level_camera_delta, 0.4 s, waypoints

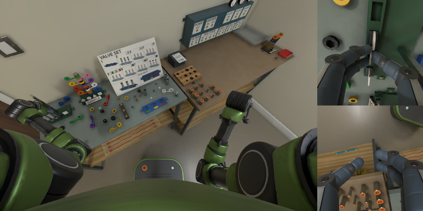R 391 635 285, 0 100 0, -93 0 -37, 20, tips 0 -19 145, 12 18 147, -12 18 147. L -682 724 334, 4 100 2, -50 0 86, 0, tips 0 9 145, 12 -6 146, -12 -5 146. Base. Head 0 60. Camera 1551, 0 87 50, 100 0 0

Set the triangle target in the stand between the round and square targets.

R500500500500500500501t500500500i500501500m500501500 L501500502500500500500t500488495i500507497m500509496 B500500500 E499499
